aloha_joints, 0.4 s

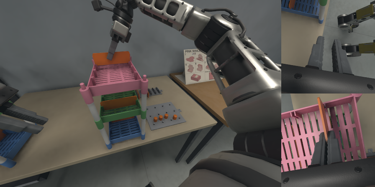R joints 114 37 -89 74 -59 87 -34, 522 -136 361, 12 46 -88, 97 -25 0, 2. L joints 99 55 -82 112 126 -77 134, 368 110 265, -14 -56 -82, -97 25 -1, 16. Torso joints 345. Base. Head -30 37. Camera 115 -44 472, 69 -40 -61, -50 -86 0
[1.731, 0.962, -1.429, 1.959, 2.192, -1.350, 2.339, 0.14, 1.992, 0.647, -1.553, 1.285, -1.030, 1.517, -0.588, 0.02, 0.345, 0.000, 0.000, 0.000, -0.527, 0.650]

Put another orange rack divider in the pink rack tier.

[1.733, 0.961, -1.427, 1.957, 2.194, -1.353, 2.340, 0.14, 2.001, 0.657, -1.591, 1.304, -1.014, 1.486, -0.596, 0.00, 0.344, 0.000, 0.000, 0.000, -0.527, 0.650]
